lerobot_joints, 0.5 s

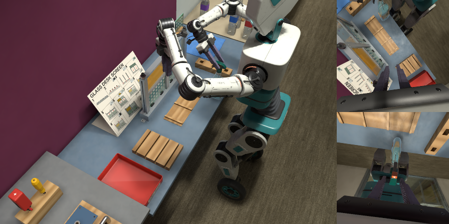R joints 90 18 -89 91 -49 100 -101, 282 -31 986, -67 1 -74, -2 -100 0, 50. L joints 121 53 -95 95 111 -108 -75, 440 290 1120, 0 0 -100, -87 50 0, 26. Torso joints 351. Base. Camera -97 1227 2108, 32 -56 -77, -87 -49 -1
{"right_j1.pos": 90.2, "right_j2.pos": 17.7, "right_j3.pos": -89.5, "right_j4.pos": 91.5, "right_j5.pos": -48.9, "right_j6.pos": 100.5, "right_j7.pos": -101.1, "right_grip.pos": 39, "left_j1.pos": 121.4, "left_j2.pos": 52.8, "left_j3.pos": -95.2, "left_j4.pos": 94.9, "left_j5.pos": 111.0, "left_j6.pos": -107.8, "left_j7.pos": -75.4, "left_grip.pos": 20, "t1.pos": 350.5, "forward.pos": 0.0, "left.pos": 0.0, "turn_left.pos": 0.0}

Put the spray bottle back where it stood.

{"right_j1.pos": 89.5, "right_j2.pos": 17.9, "right_j3.pos": -89.8, "right_j4.pos": 91.6, "right_j5.pos": -49.6, "right_j6.pos": 100.0, "right_j7.pos": -101.4, "right_grip.pos": 8, "left_j1.pos": 121.4, "left_j2.pos": 52.8, "left_j3.pos": -95.2, "left_j4.pos": 95.0, "left_j5.pos": 111.0, "left_j6.pos": -107.8, "left_j7.pos": -75.4, "left_grip.pos": 20, "t1.pos": 350.6, "forward.pos": 0.1, "left.pos": 0.0, "turn_left.pos": 0.0}
